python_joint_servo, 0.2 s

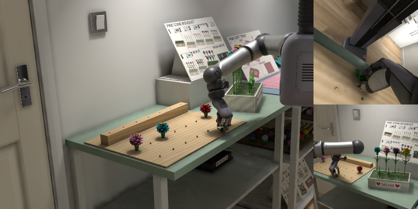R joints 86 68 73 122 -83 -73 -90, 341 -179 788, 24 -20 -95, -74 60 -31, 11, tips 13 23 105, 12 57 105, 6 36 62, -8 34 55. Torso joints 720. Base. Camera 102 1307 1311, 31 -91 -27, -95 -31 -5
arm.servo_j([1.496, 1.185, 1.282, 2.132, -1.447, -1.273, -1.576])
arm.gripper.move(0.011)
arm.move_thumb(0.013, 0.023, 0.105)
arm.move_index(0.012, 0.057, 0.105)
arm.move_middle(0.006, 0.036, 0.062)
arm.move_ring(-0.008, 0.034, 0.055)
torso.move(0.720)
base.move(0.000, 0.000, 0.000)

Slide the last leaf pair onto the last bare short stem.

arm.servo_j([1.489, 1.181, 1.274, 2.129, -1.460, -1.260, -1.579])
arm.move_index(0.012, 0.056, 0.105)
arm.move_middle(0.006, 0.037, 0.062)
